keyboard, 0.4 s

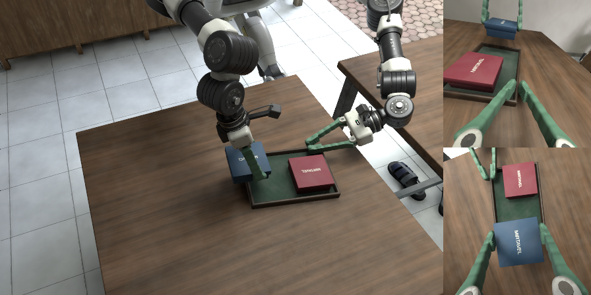R 83 721 558, 33 94 7, 20 0 -98, 99. L 264 798 662, -90 42 -14, -16 0 99, 7. Camera 825, 0 77 63, 100 0 0

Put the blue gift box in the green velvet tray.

R> d46 f6 s7 e2 x3 L> x2
